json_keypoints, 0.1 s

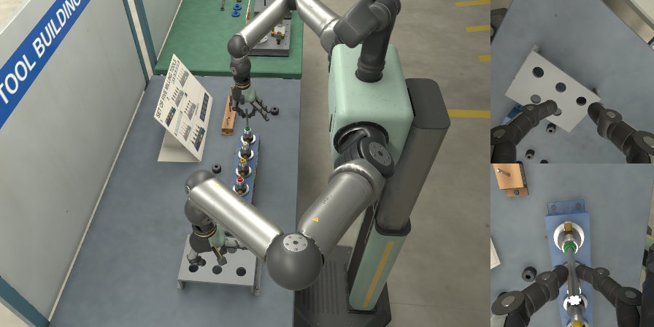R 419 -342 216, -5 1 -100, -100 2 5, 6, tips 0 -13 145, 23 86 142, 0 11 147, -23 83 143. L 452 350 315, 1 0 -100, 85 52 1, 32, tips 0 26 145, 23 -103 129, 0 -24 146, -23 -102 129. Base. Camera 259 891 1346, 9 -65 -75, -99 -9 -5
{"right": {"points": [425.1, -342.8, 335.5, 431.7, -342.4, 215.0, 406.2, -341.8, 216.3], "thumb": [0.0, -12.6, 144.9], "index": [23.0, 86.1, 141.8], "middle": [0.0, 10.6, 146.7], "ring": [-23.0, 83.4, 142.6]}, "left": {"points": [451.4, 349.9, 435.3, 474.4, 363.2, 315.5, 430.3, 336.2, 315.2], "thumb": [0.0, 25.9, 145.0], "index": [23.0, -102.9, 128.7], "middle": [0.0, -23.6, 146.4], "ring": [-23.0, -102.2, 129.4]}, "base": [0.0, 0.0, 0.000]}

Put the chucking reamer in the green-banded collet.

{"right": {"points": [425.3, -343.2, 332.7, 429.1, -342.7, 212.4, 409.2, -342.2, 213.4], "thumb": [0.0, -7.2, 142.3], "index": [23.0, 90.5, 138.8], "middle": [0.0, 2.4, 142.9], "ring": [-23.0, 83.8, 142.5]}, "left": {"points": [451.2, 350.0, 435.4, 474.6, 363.3, 315.6, 430.0, 336.0, 315.3], "thumb": [0.0, 25.8, 145.0], "index": [23.0, -103.3, 128.2], "middle": [0.0, -23.7, 146.4]}, "base": [0.0, 0.2, 0.000]}
